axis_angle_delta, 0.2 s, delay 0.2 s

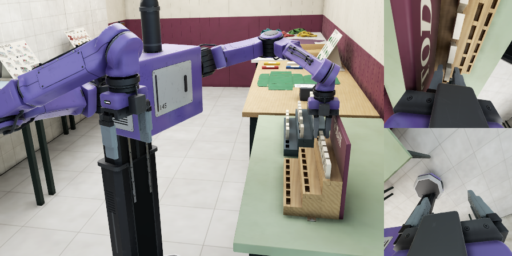R 328 -408 330, 0 0 -100, 0 -100 0, 94. L 526 284 162, 1 1 -100, -92 -39 -1, 26. Base. Camera 908 -958 648, -56 75 -34, 81 58 -4

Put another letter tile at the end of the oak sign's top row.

right position: 0.0 0.0 0.0
left position: -0.5 0.9 2.2; rotation: 0.41 -0.73 -0.54 0.1
